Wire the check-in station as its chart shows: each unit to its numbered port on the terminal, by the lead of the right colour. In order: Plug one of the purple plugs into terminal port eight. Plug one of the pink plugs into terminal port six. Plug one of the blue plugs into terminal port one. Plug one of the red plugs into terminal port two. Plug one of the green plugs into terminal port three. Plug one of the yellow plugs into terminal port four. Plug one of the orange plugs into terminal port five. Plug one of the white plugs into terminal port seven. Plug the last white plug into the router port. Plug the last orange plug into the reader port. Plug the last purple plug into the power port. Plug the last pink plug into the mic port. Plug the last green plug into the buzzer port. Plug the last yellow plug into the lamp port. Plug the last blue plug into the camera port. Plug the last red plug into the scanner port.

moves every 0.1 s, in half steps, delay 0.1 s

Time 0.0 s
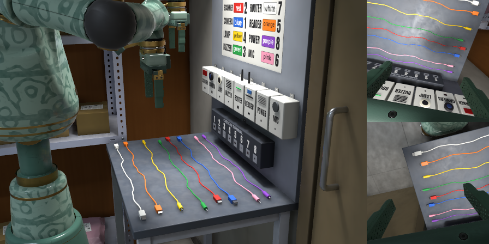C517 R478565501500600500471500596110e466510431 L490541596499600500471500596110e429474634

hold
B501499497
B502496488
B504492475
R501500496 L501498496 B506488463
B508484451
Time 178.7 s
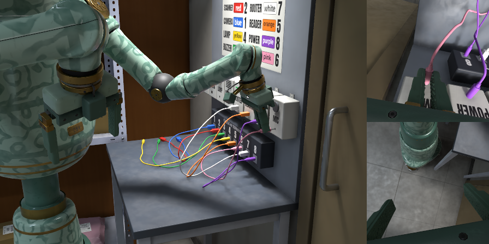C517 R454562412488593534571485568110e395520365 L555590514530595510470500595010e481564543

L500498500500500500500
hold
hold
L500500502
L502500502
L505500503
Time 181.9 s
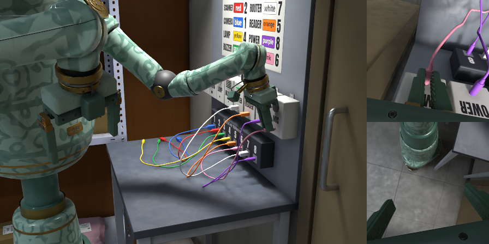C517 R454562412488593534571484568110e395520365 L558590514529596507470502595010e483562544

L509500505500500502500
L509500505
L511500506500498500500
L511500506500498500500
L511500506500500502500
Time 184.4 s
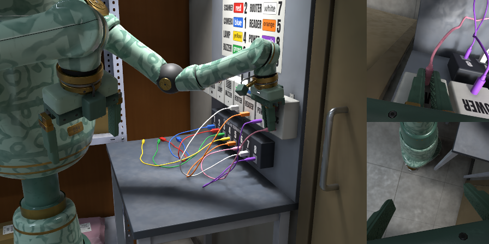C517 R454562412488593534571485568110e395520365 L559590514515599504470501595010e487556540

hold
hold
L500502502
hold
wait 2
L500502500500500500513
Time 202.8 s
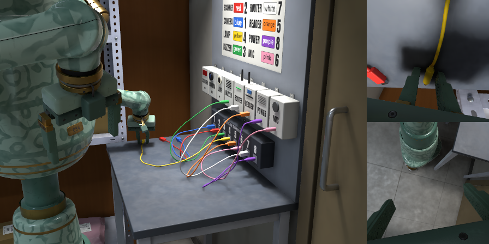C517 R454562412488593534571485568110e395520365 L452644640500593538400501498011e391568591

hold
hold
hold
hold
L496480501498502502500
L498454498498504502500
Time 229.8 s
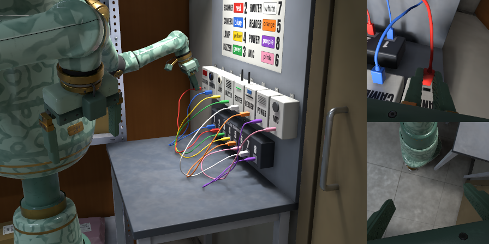C517 R454562412488593534571485568110e395520365 L510590655536593511470500596016e430557614

L501500506
L506502511500500498500
L508500511
L507500507
L505498503
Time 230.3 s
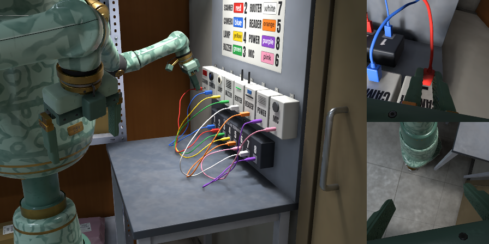C517 R454562412488593534571485568110e395520365 L511590657537592511471501596016e431556614

hold
L500500500
hold
hold
hold
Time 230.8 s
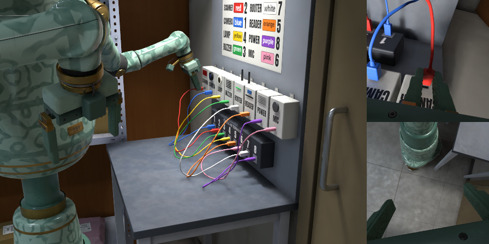C517 R454562412488593534571485568110e395520365 L512590657537592511470501596016e432556614

hold
hold
L503498504
L507498505
L509500505
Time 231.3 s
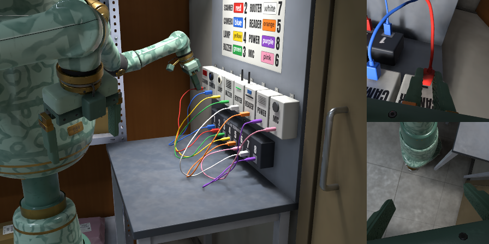C517 R454562412488593534571485568110e395520365 L512590657537592511470501596016e432556615

L511502504
L513502504
L515502506
L517502507
L517502507
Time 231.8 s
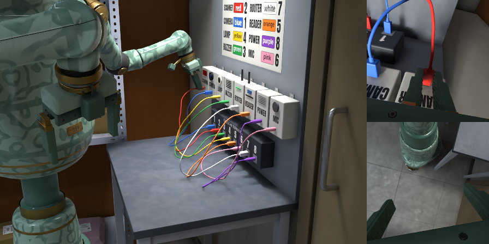C517 R454562411488593534571484568110e395520365 L514590657536593510471501596016e434555615

L520502509
L517502507
L502502502500500500500
hold
hold
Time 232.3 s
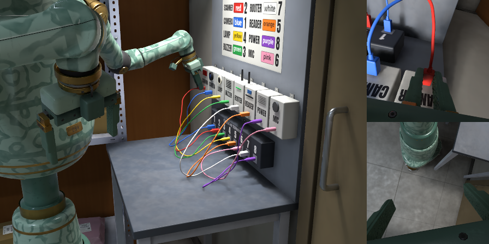C517 R454562412488593534571485568110e395520365 L514590658536593510471501596016e435554615

hold
hold
hold
L500500500
L496500501
hold
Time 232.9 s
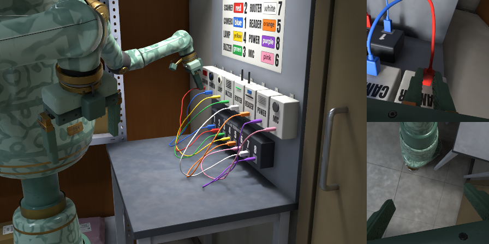C517 R454562412488593534571485568110e395520365 L514590658536593510470501596016e434555615

hold
hold
hold
L496500499500500500512
hold
hold
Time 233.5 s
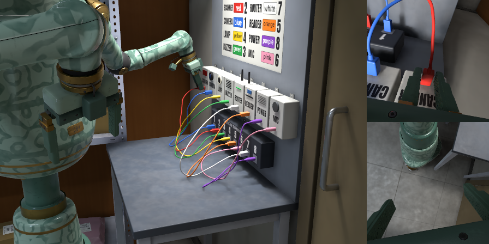C517 R454562412488593534571485568110e395520365 L514590658537593510471501596028e434555615

L500498500
hold
hold
hold
L483482495
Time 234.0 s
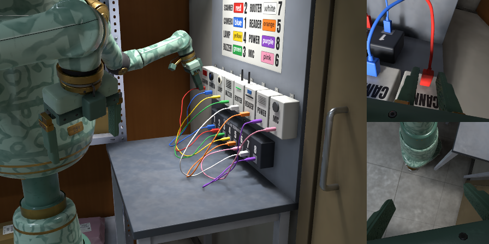C517 R454562412488593534571485568110e395520365 L514590658536593510471501596028e434555615

L466466489500500500508
L446462482
L432464479500500500517
L406468473
L389470466498500502512
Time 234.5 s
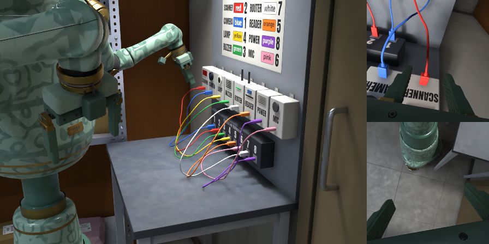C517 R454562412488593534571485568110e395520365 L499581653537592511470500596050e420557614

L385470464
L396472469498500500504e413500474
L423480478
L453490485
L479496493
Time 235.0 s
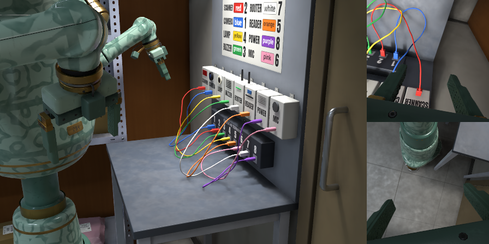C517 R454562412488593534571485568110e395520365 L476575646537592511470500595066e400557609

hold
hold
hold
hold
hold
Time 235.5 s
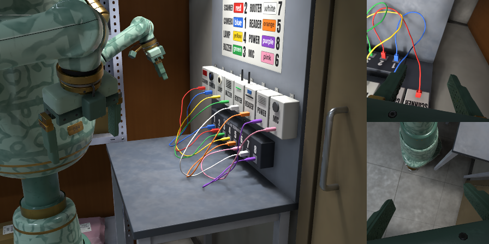C517 R454562412488593534571485568110e395520365 L475575646536593510470501595066e399556609

L498500500
hold
hold
hold
hold
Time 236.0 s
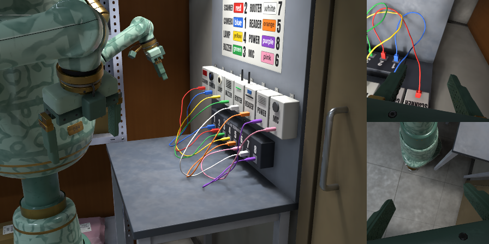C517 R454562412488593534571485568110e395520365 L475575646536593510470501595066e399556609

done
